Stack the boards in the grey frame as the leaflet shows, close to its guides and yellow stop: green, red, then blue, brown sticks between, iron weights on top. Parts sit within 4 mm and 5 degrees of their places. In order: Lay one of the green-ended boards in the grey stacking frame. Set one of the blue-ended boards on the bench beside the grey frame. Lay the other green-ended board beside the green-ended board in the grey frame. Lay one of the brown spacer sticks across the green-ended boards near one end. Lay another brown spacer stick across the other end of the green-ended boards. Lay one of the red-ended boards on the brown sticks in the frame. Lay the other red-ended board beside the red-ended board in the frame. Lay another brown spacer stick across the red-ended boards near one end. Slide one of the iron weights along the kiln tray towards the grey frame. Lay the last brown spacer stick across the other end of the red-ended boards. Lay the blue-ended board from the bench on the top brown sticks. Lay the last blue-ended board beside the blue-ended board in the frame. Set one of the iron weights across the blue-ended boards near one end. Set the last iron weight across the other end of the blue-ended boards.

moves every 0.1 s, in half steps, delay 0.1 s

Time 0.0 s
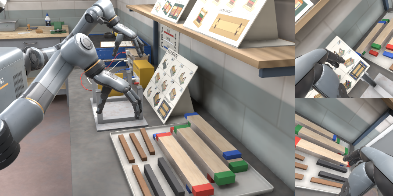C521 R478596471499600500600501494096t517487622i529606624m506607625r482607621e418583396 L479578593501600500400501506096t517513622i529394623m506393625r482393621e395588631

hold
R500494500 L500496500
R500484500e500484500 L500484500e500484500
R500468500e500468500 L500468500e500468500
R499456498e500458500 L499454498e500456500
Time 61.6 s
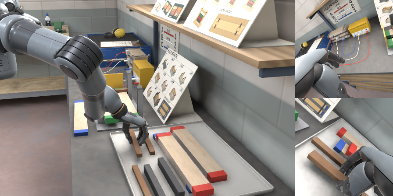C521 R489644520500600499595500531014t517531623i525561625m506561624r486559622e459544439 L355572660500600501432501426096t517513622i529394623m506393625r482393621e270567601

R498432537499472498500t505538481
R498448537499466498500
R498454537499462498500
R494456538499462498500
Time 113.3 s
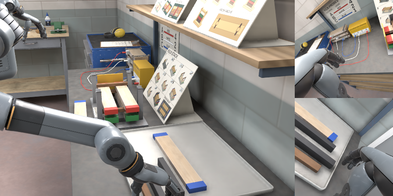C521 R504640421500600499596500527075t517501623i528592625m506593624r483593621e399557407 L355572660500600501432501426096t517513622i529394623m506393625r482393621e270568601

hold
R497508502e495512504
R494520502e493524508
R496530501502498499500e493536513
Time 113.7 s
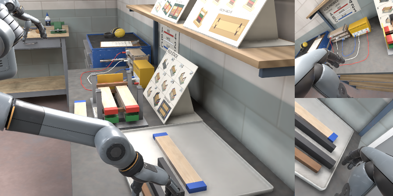C521 R503641421500600499596500527075t517501623i528592625m506593624r483593621e398558408 L355572660500600501432501426096t517513622i529394623m506393625r482393621e270568601

R498534501e497534512
R498530501
R500522503
R497512510
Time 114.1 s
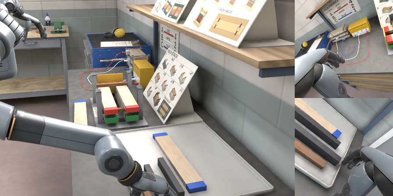C521 R503648421500600500596500528075t517501623i528592625m506593624r483593621e398564410 L355572660500600501432501426096t517513622i529394623m506393625r482393621e270568601

R495504519
R491500527
R490498539
R487498545
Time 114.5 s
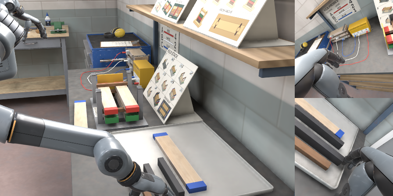C521 R502649425500600500596500527075t517501623i528592625m506593624r483593621e396567411 L355572660500600501432501426096t517513622i529394623m506393625r482393621e270568601

R487498548
R487498548
R487500548
R487500548
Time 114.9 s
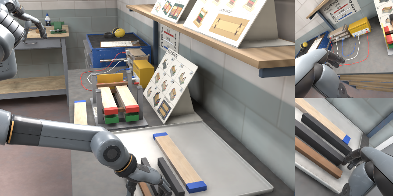C521 R499649436500600500596500527075t517501623i528592625m506593624r483593621e392573414 L355572660500600501432501426096t517513622i529394623m506393625r482393621e270568601

R486498547i500501500
R486500547
R487500548
R487498548
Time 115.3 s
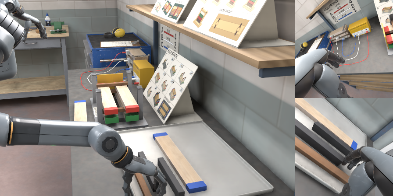C521 R496649445500600500596500527075t517501623i528592625m506593624r483593621e390576417 L355572660500600501432501426096t517513622i529394623m506393625r482393621e270568601

R487500545
R487500545
R486500544
R488500537i500501499
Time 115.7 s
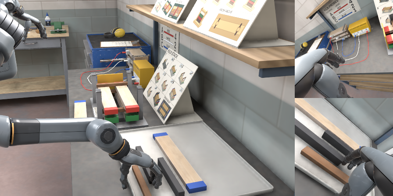C521 R493649455500600500596500527075t517501623i528592625m506593624r483593621e387581420 L355572660500600501432501426096t517513622i529394623m506393625r482393621e270568601

R492498529
R497492512
R500484497
R501470492
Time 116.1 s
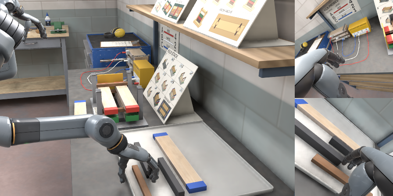C521 R492648461500600500596500528076t517501623i528593624m506593624r483593621e386583422 L355572660500600501432501426096t517513622i529394623m506393625r482393621e270568601

R499460496i500499500
R500472500i500499501
R500490500
hold
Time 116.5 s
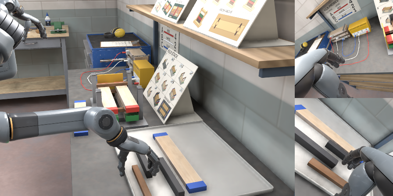C521 R492642460500600500596500528076t517501623i528593624m506593624r483593621e386580420 L355572660500600501432501426096t517513622i529394623m506393625r482393621e270568601

hold
R509498495489500499500t500504500i500498500m500497500r500497500
R518496494478500494500t500510500i499492500m500492500r501491500
R517506499474500493500t500513500i499489500m500488500r501487500
